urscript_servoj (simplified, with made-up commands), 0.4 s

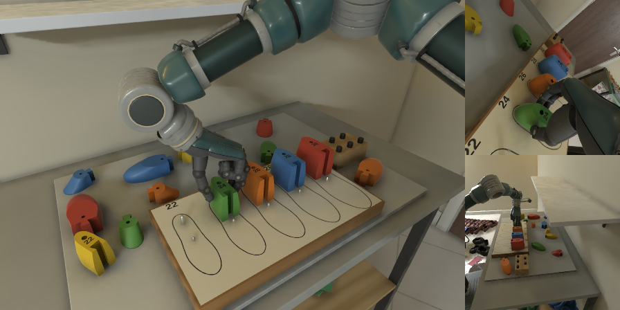R joints 119 6 -125 86 120 -103 159, 487 -36 890, -15 2 -99, -16 -99 1, 35, tips 15 19 125, 24 70 126, 7 69 126, -10 43 56, -22 42 51. Torso joints 558. Base. Camera 167 221 1226, 63 -56 -54, -67 -74 -1
servoj([2.0708, 0.1117, -2.1839, 1.4972, 2.0861, -1.7936, 2.7756])
rq_move(162)
set_thumb([0.015, 0.019, 0.125])
set_index([0.024, 0.070, 0.126])
set_middle([0.007, 0.069, 0.126])
set_ring([-0.010, 0.043, 0.056])
set_little([-0.022, 0.042, 0.051])
set_torso([0.558])
set_base([0.000, 0.000, 0.0000])

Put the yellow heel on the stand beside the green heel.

servoj([2.1337, 0.1210, -2.1534, 1.5398, 1.9935, -1.7919, 2.5944])
rq_move(114)
set_thumb([0.014, 0.013, 0.125])
set_index([0.024, 0.081, 0.126])
set_middle([0.007, 0.080, 0.126])
set_ring([-0.010, 0.040, 0.064])
set_little([-0.022, 0.040, 0.056])
set_base([0.000, 0.000, 0.0001])
